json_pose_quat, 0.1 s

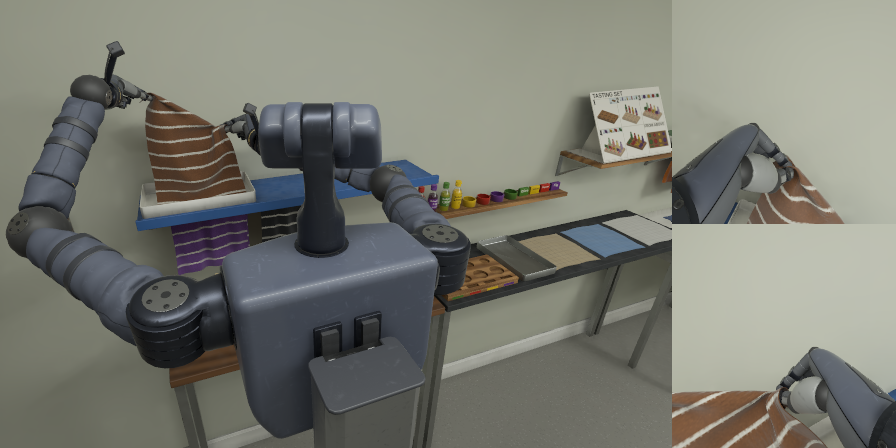R 760 45 1530, 63 75 -19, 76 -56 33, 0, tips 14 41 126, 16 53 126, 6 45 63, -10 43 56, -22 42 51. L 741 229 1634, 57 -70 -43, -82 -50 -28, 0, tips 14 -41 125, 17 -52 126, 6 -45 63, -11 -43 56, -22 -42 51. Base. Camera -455 174 1816, 83 -32 -45, -37 -93 -1
{"right": {"position": [0.760, 0.045, 1.530], "rotation": [0.167, -0.632, -0.440, -0.616], "gripper": 0.000, "thumb": [0.014, 0.041, 0.126], "index": [0.016, 0.053, 0.126], "middle": [0.006, 0.045, 0.063], "ring": [-0.010, 0.043, 0.056], "little": [-0.022, 0.042, 0.051]}, "left": {"position": [0.741, 0.229, 1.634], "rotation": [0.149, 0.698, -0.479, 0.511], "gripper": 0.000, "thumb": [0.014, -0.041, 0.125], "index": [0.017, -0.052, 0.126], "middle": [0.006, -0.045, 0.063], "ring": [-0.011, -0.043, 0.056], "little": [-0.022, -0.042, 0.051]}, "base": [0.000, 0.000, 0.000]}

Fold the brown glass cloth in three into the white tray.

{"right": {"position": [0.750, 0.046, 1.552], "rotation": [0.176, -0.630, -0.426, -0.625], "thumb": [0.016, 0.052, 0.122], "index": [0.018, 0.042, 0.122], "middle": [0.007, 0.045, 0.063], "little": [-0.021, 0.041, 0.051]}, "left": {"position": [0.737, 0.228, 1.658], "rotation": [0.154, 0.710, -0.470, 0.502], "thumb": [0.016, -0.051, 0.122], "index": [0.018, -0.041, 0.122], "little": [-0.021, -0.042, 0.051]}, "base": [0.000, 0.000, -0.001]}
